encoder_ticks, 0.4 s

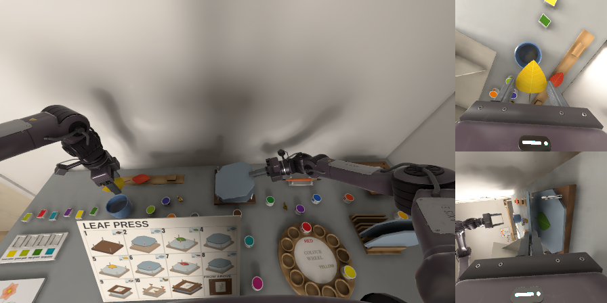R joints 67 42 -110 61 -1 59 -37, 558 -135 94, 3 93 -36, -1 -36 -93, 4. L joints 104 58 -121 87 -72 8 -129, 504 384 163, 0 0 -100, 92 39 0, 65. Torso joints 801. Base. Camera 137 -4 711, 67 -4 -74, -6 -100 0
2807,2527,792,2741,2032,2722,1631,4,3234,2713,673,3039,1234,2139,582,65,801,0,0,2048

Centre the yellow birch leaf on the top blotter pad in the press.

2803,2516,791,2727,2032,2729,1630,44,3234,2713,673,3039,1234,2139,582,64,801,0,0,2048
